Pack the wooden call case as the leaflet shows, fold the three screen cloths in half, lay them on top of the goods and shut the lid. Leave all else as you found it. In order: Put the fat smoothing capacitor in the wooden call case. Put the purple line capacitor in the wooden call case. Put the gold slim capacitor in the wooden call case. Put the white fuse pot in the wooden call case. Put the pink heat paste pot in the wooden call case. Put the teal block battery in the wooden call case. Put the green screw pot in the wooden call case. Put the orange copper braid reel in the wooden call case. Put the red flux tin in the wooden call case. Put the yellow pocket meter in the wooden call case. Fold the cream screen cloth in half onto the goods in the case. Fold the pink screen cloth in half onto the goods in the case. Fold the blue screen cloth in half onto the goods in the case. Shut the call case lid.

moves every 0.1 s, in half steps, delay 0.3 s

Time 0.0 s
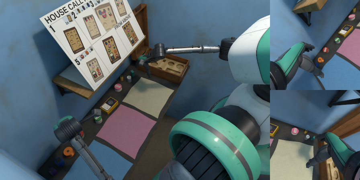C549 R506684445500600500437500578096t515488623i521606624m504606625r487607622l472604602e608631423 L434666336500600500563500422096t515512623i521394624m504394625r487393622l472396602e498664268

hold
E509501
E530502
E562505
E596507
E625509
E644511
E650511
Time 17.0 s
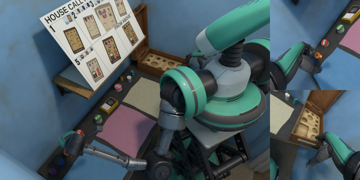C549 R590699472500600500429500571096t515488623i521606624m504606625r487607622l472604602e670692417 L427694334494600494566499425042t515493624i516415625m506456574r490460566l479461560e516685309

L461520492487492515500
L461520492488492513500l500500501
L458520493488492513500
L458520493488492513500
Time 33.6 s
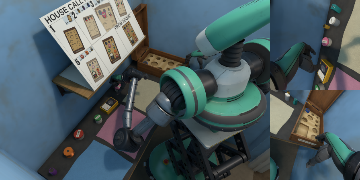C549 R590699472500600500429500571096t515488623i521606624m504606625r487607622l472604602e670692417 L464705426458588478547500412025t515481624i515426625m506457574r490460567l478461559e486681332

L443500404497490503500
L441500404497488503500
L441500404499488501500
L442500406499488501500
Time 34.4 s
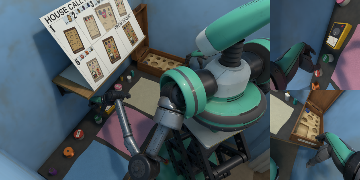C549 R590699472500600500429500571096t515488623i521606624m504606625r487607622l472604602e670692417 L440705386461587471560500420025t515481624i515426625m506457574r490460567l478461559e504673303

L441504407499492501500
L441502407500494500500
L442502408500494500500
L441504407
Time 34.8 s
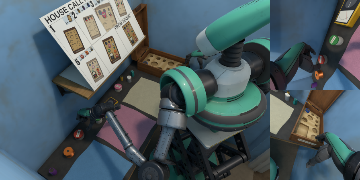C549 R590699472500600500429500571096t515488623i521606624m504606625r487607622l472604602e670692417 L427705367462587468565500424025t515481624i515426625m506457574r490460567l478461559e512669297

L441504407499494501500
L441504407
L442504408500496500500e492496500
L445504414501496501500e488516513
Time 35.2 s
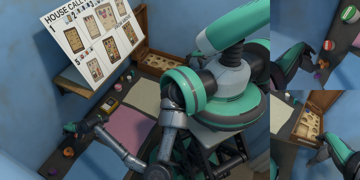C549 R590699472500600500429500571096t515488623i521606624m504606625r487607622l472604602e670692417 L417706350464587466568500427025t515481624i515426625m506457574r490460567l478461559e515666294

L450506424501496501500e487518515
L461514439499496501500e484506509
L473520455
L483520471
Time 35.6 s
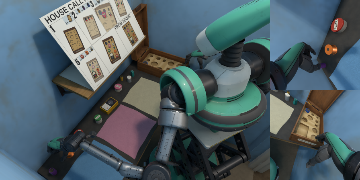C549 R590699472500600500429500571096t515488623i521606624m504606625r487607622l472604602e670692417 L403707328465587465571500429025t515481624i515426625m506457574r490460567l478461559e513666294

L491514484
hold
hold
hold
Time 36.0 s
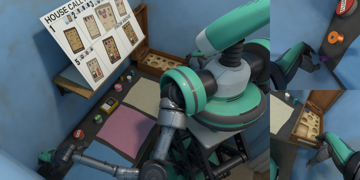C549 R590699472500600500429500571096t515488623i521606624m504606625r487607622l472604602e670692417 L397711317465587464572500430025t515481624i515426625m506457574r490460567l478461559e511666296

L500500500
L500502500
L500506500t500495500i500505500r500500499
L500514500t500499500i500501500
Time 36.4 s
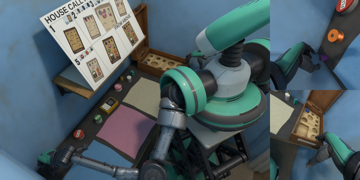C549 R590699472500600500429500571096t515488623i521606624m504606625r487607622l472604602e670692417 L396711317465586464572500430025t515481624i515426625m506457574r490460567l478461559e510666296

L499520501t500495499i500505499
L500524503t500501500i500499500
L500522503
L500520503
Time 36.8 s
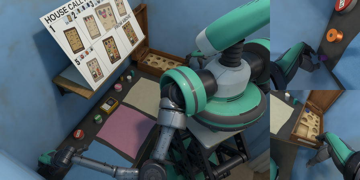C549 R590699472500600500429500571096t515488623i521606624m504606625r487607622l472604602e670692417 L396714317465586464572500430021t515479624i515428625m506457574r490460566l478461559e510667296

L499514501i500499500
L499508501
L500504500
hold
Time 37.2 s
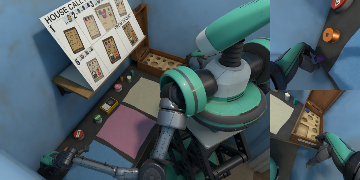C549 R590699472500600500429500571096t515488623i521606624m504606625r487607622l472604602e670692417 L396718317465586464572500430022t515479624i515427625m506457574r490460566l478461559e510668297

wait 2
Lt500496500i500504500
hold
Lt500496500i500504500
Lt500496500i500504500
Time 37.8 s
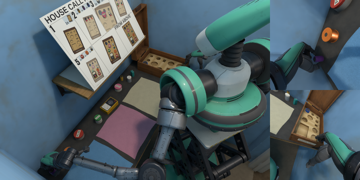C549 R590699472500600500429500571096t515488623i521606624m504606625r487607622l472604602e670692417 L396719317465586464572500430022t515479624i515427625m506457574r490460566l478461559e510669297

Li500504500
Lt500497500i500504500
Lt500497500i500505500
Lt500496500i500505500
